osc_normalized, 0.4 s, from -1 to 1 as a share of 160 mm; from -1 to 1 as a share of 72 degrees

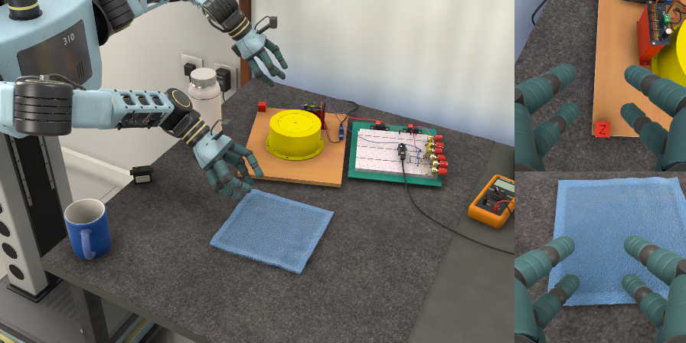R 573 34 821, 79 3 -61, 5 -100 1, 38, tips 19 -28 131, 19 27 132, -19 27 132, -19 -27 131. L 447 406 876, 59 23 -78, 37 -93 0, 37, tips 19 26 131, 19 -27 131, -19 -27 131, -19 26 131. Camera 1095 -855 1627, -39 70 -60, 87 49 0

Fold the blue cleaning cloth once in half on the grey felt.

[-0.005, 0.119, 0.022, 0.001, 0.013, -0.001, 0.43, 0.000, 0.013, -0.001, 0.000, -0.017, -0.006, 0.000, -0.027, -0.001, 0.000, 0.023, -0.001, 0.000, 0.000, 0.000, 0.000, 0.000, 0.000, 0.34, 0.000, 0.000, 0.000, 0.000, 0.000, 0.000, 0.000, 0.000, 0.000, 0.000, 0.000, 0.000]
